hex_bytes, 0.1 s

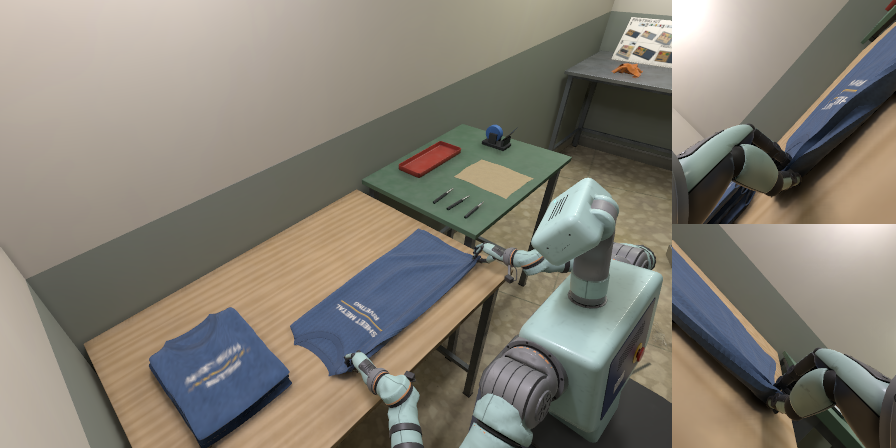R 433 1002 1069, -39 82 43, -55 -57 61, 3, tips 14 30 105, 18 44 106, 4 46 106. L -21 1003 660, -38 82 43, 55 57 -61, 3, tips 13 -29 105, 18 -44 106, 3 -45 105. Base. Camera 1027, -4 61 79, 100 7 0

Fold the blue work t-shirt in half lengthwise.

80080080080080080077180078A7FB7FD8577EB80283D7F38008008008008008007997F486F7FE7FD7B77F68117CD7F4800800800
